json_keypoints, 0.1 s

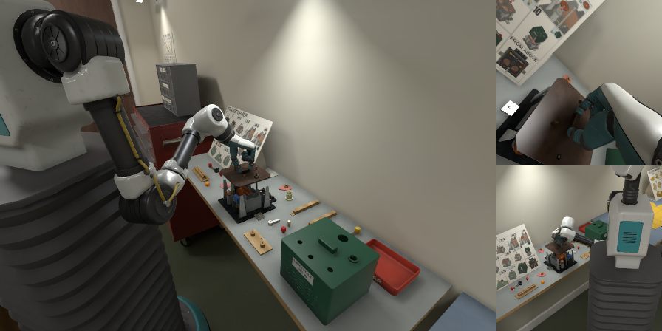R 351 -355 955, -11 -14 -98, 77 -64 1, 13, tips 16 27 124, 16 67 125, 7 45 63, -10 43 56, -22 42 51. Base. Camera -339 -614 1333, 84 30 -44, 32 -95 -3
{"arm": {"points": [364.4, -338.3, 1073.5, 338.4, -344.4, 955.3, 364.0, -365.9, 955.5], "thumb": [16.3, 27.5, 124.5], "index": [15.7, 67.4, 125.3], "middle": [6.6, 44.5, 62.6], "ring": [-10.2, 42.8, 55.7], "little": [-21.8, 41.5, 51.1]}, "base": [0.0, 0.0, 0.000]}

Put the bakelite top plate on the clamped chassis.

{"arm": {"points": [364.5, -338.4, 1068.1, 343.7, -348.9, 950.0, 359.0, -361.8, 950.1], "thumb": [20.9, 66.6, 106.4], "index": [21.9, 29.3, 106.3], "middle": [6.6, 44.6, 62.5], "ring": [-10.4, 43.0, 55.3], "little": [-21.1, 40.6, 52.0]}, "base": [0.1, 0.1, 0.000]}
